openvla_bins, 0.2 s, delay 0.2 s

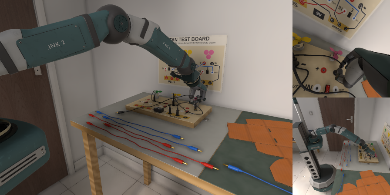R 244 33 871, -4 91 42, 87 -18 46, 0, tips 18 36 107, 19 54 109, 7 43 74. Base. Camera 364, -3 -95 -31

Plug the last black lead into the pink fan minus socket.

127 128 130 128 128 128 0 129 133 123 129 124 123 128 128 127 128 128 128
